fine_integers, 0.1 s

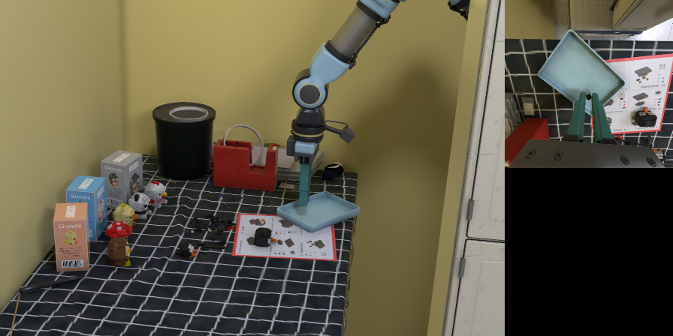R 650 -140 44, 0 0 -100, 8 100 0, 11. Camera 527 1479 801, 13 -91 -39, -99 -16 3
64975,-13954,4376,1258,31358,61,1073

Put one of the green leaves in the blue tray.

64951,-14022,3807,1261,31358,57,989
